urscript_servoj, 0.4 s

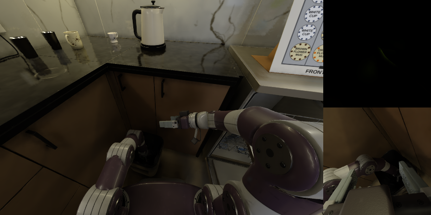R joints 5 -7 10 134 -98 -57 80, 375 -32 640, 36 80 -48, 69 -57 -44, 94. L joints -7 89 22 63 1 -4 15, 450 144 32, 17 -2 -99, 16 -99 4, 71. Torso joints 184. Base. Head 0 43. Camera 24 0 1065, 73 0 -68, 0 -100 0
servoj([0.0917, -0.1241, 0.1789, 2.3317, -1.7097, -0.9938, 1.4011]) # right
rq_move(0) # right
servoj([-0.1164, 1.5610, 0.3784, 1.1046, 0.0245, -0.0729, 0.2533]) # left
rq_move(61) # left
set_torso([0.184])
set_base([0.000, 0.000, 0.0000])
set_head([0.0007, 0.7509])

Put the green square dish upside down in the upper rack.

servoj([0.0925, -0.1247, 0.1753, 2.3342, -1.7114, -0.9945, 1.4032]) # right
servoj([-0.1167, 1.5617, 0.3743, 1.1119, 0.0247, -0.0758, 0.2535]) # left
rq_move(89) # left
set_torso([0.188])
set_base([0.000, 0.000, -0.0002])
